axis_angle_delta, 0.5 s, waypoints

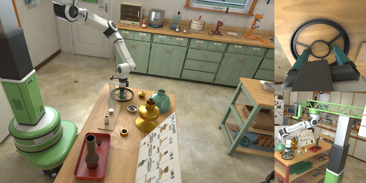R 670 64 12, 0 0 -100, 4 -100 0, 86. Base. Camera 783 -1097 840, 0 83 -56, 99 6 9

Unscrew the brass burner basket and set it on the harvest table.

position: 3.4 -4.9 9.5; rotation: 0.00 -0.01 -1.00 24.6; gripper: 7.4
base: 0.0 0.0 0.0
